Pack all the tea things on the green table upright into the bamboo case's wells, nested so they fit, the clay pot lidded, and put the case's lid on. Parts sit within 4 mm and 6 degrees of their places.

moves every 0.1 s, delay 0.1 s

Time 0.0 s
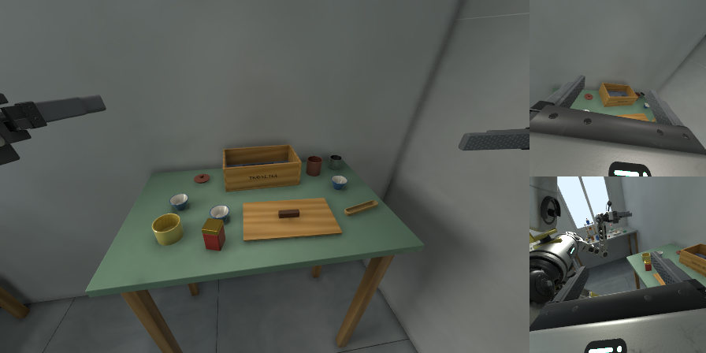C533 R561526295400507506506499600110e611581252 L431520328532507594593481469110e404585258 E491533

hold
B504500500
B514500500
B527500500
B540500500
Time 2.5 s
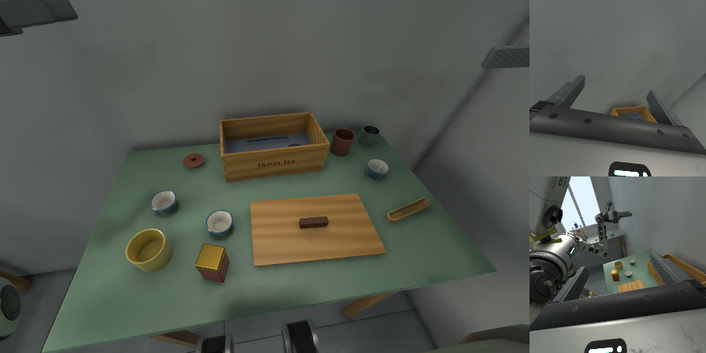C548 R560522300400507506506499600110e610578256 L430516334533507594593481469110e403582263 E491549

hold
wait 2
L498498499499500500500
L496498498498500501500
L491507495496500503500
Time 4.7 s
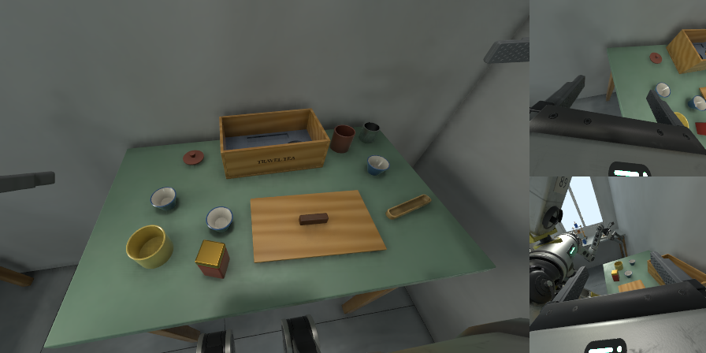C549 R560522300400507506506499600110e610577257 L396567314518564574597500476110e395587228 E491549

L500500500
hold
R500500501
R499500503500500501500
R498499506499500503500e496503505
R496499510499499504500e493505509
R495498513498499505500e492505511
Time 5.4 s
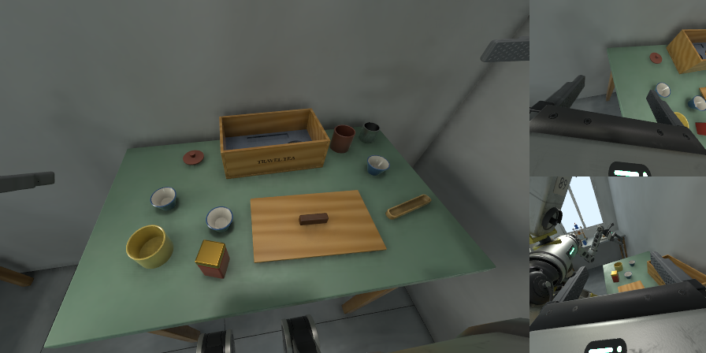C549 R560522302400504506506500600110e608578259 L396567314518564575597500476110e395587227 E491549

R493498517498499506500e490506513
R490498520498499507500e488507516
R486497522497498508500e485507519
R483496524497497508500e483506522
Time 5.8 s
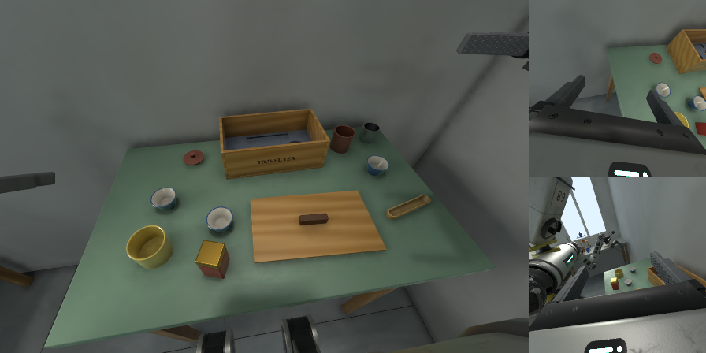C549 R556521310400495504503504600110e603581266 L396567314518564575597500477110e395587227 E491549

R478495526497496508500e481505525
R472494528496496508500e479504528
R465495527495494506500e476502530
R456500520492490501500e472500532
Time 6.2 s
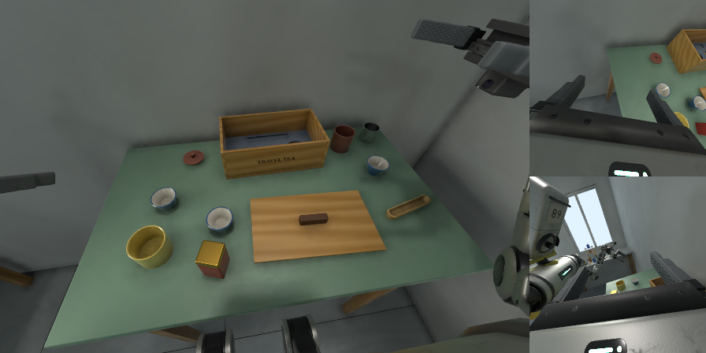C549 R543519323402483496494510599110e594583278 L396567314518564574597500477110e395587227 E491549

R447504513488486497500e468497533
R439505506487483493500e465494534
R433505500489482490500e463490534
R428505493491482487500e462486534
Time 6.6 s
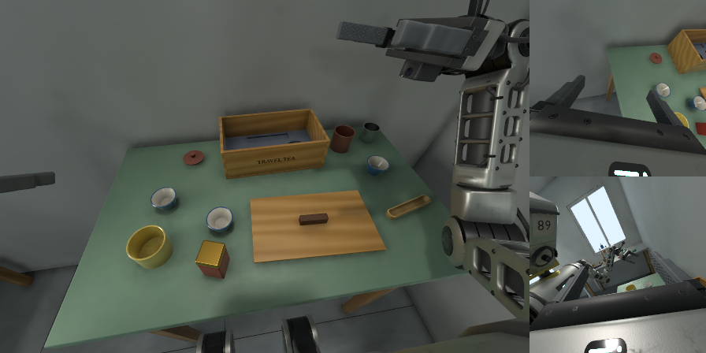C549 R518520326404489475473528592110e580580293 L396567314518564574597500477110e395587227 E491549

R426504485492483483500e461481532
R426505477494483480500e460476530
R428508471497484477500e460472528
R431513467501486475500e460469525
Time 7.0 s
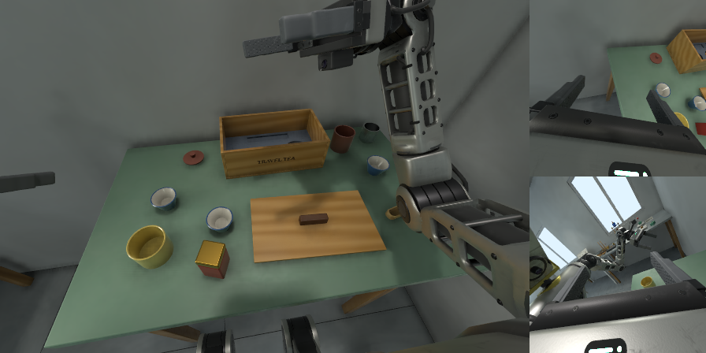C549 R490522319412508454461544581110e562570306 L396567314518564575597500477110e395587227 E491549

R436516463504489473500
R443520462506492472500
R450526463508494472500
R457530466511496472500
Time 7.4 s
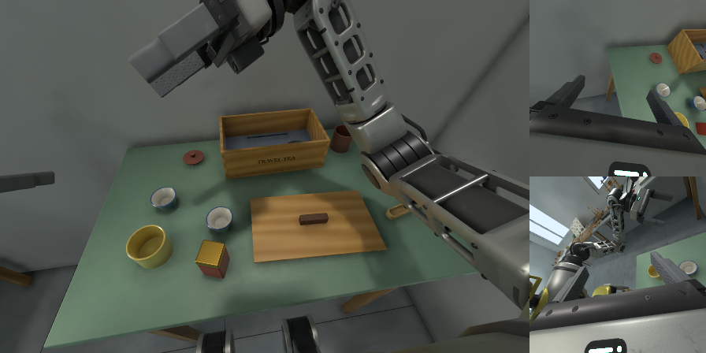C549 R461531302433548443470553579110e545555313 L396567314518564574597500477110e395587227 E491549

R465532471514498473500e468461505
R473533477516501474500e472462502
R480534483517503476500e475465499
R485532489517504479500e475469496
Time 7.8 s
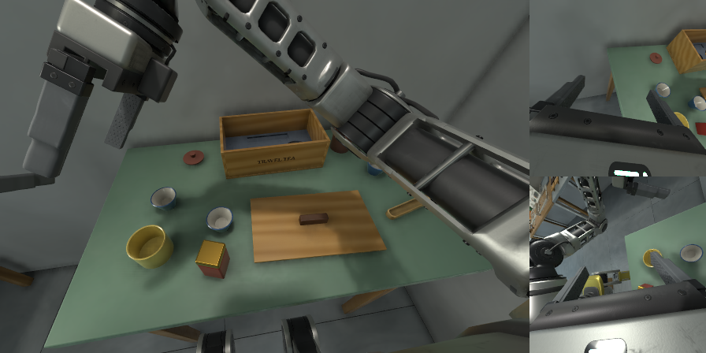C549 R448545291459580457489542590110e532539314 L396567314518564574597500477110e395587228 E491549

R489529495517505481500e477471494
R493526500517505484500e480475493
R496522504516505486500e484478493
R498518506515505489500e486481493
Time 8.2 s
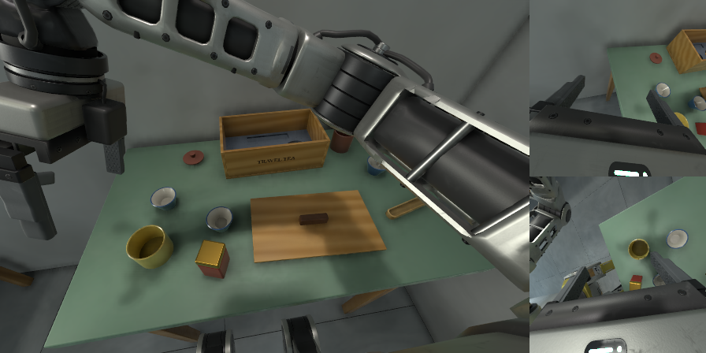C549 R445557291479596481504520598110e523528312 L396567314518564575597500476110e396587227 E491549

R499514506513504491500e487486493
R500511506511503493500e490489494
R500507506508503495500e492489495
R500505504505502497500
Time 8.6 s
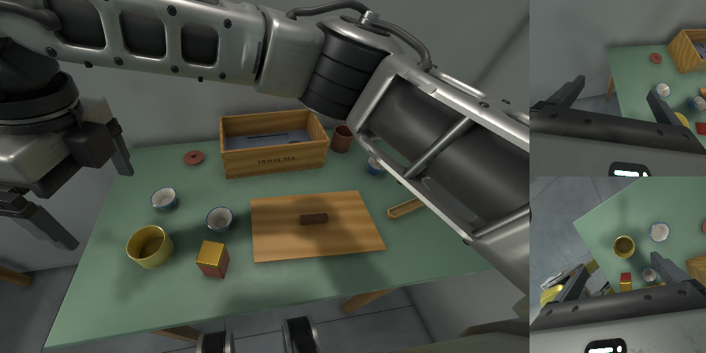C549 R444562293489599497510504599110e519523309 L396567314518564575597500477110e395587227 E491549

R500502502
R500500500501500499500
R500500500
hold
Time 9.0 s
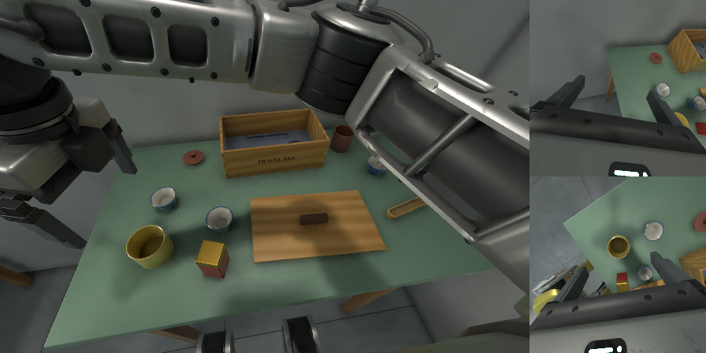C549 R444562294492600501511500599110e518522308 L396567314518564574597500476110e395587228 E491549

hold
R501508500500500500497
R500518500
R500531500500500501492
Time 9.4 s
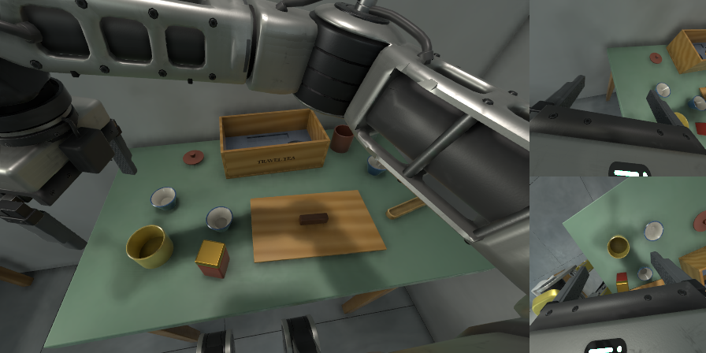C549 R445565294492600501511500599107e518524309 L396567314518564575597500476110e395587228 E491549

R500540500500500501487
R500539500
R500533500
R500522500
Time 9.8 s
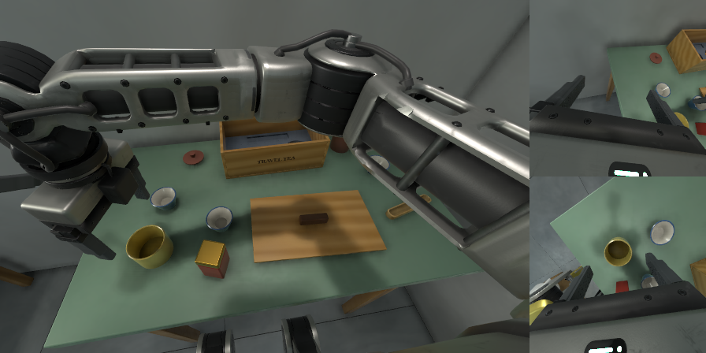C549 R444580294491600501512500599094e519532310 L396567314518564574597500476110e395587227 E491549

R500513500
R500506500
R500502500
hold
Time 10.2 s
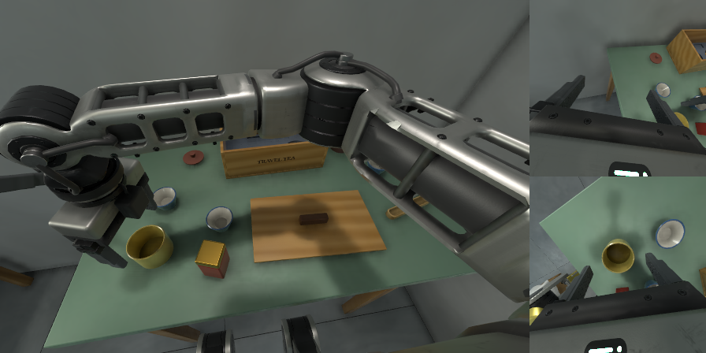C549 R444586294491600501512500599094e520533310 L396567314518564575597500476110e395587228 E491549

R500500500
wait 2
R500506500
R501512499
R501517499
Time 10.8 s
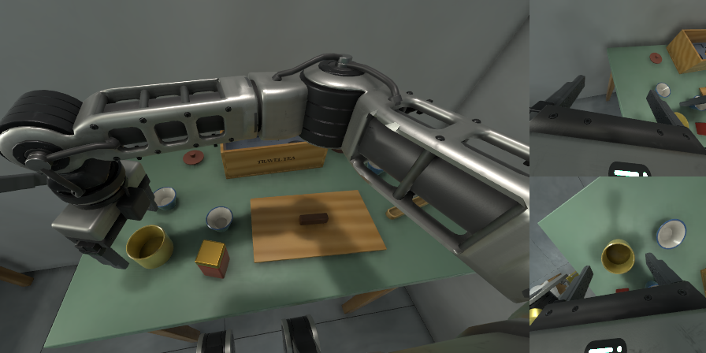C549 R445588294491600501512500599094e520535310 L396567314518564575597500476110e395587228 E491549

R501518499
R500517500
R500514500
R500509500
